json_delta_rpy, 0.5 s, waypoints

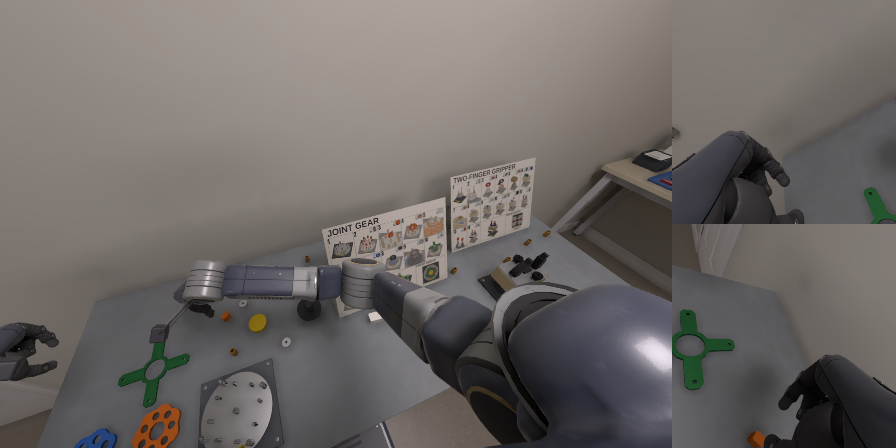R 460 217 144, 0 0 -100, 71 71 0, 15, tips 15 25 124, 15 68 125, 7 43 73, -10 40 66, -21 40 59. L 405 441 252, 17 3 -99, -97 -17 -17, 14, tips 15 -26 124, 15 -68 125, 7 -43 74, -10 -40 66, -22 -39 59. Base. Head -20 46. Camera 109 -25 726, 65 -24 -72, -34 -94 0

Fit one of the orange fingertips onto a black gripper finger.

{"right": {"position": {"x": 36.9, "y": -11.7, "z": -90.0}, "rotation": {"roll": 0.0, "pitch": -0.2, "yaw": -0.4}, "thumb": {"thumb_x": -0.2, "thumb_y": 0.3, "thumb_z": 0.0}, "index": {"index_x": -0.1, "index_y": -0.5, "index_z": -0.1}, "middle": {"middle_x": -0.1, "middle_y": 0.0, "middle_z": -0.3}, "ring": {"ring_x": -0.1, "ring_y": 0.0, "ring_z": -0.3}, "little": {"little_x": 0.3, "little_y": 0.0, "little_z": 0.0}}, "left": {"position": {"x": -0.1, "y": -0.4, "z": 0.0}, "rotation": {"roll": 0.1, "pitch": 0.0, "yaw": 0.0}, "thumb": {"thumb_x": 0.1, "thumb_y": 0.1, "thumb_z": 0.0}, "index": {"index_x": -0.4, "index_y": 0.4, "index_z": -0.2}, "middle": {"middle_x": -0.1, "middle_y": -0.1, "middle_z": 0.2}, "ring": {"ring_x": -0.1, "ring_y": -0.1, "ring_z": -0.2}, "little": {"little_x": 0.3, "little_y": 0.1, "little_z": -0.1}}, "base": {"forward": 0.0, "left": 0.1, "turn_left": 0.0}}
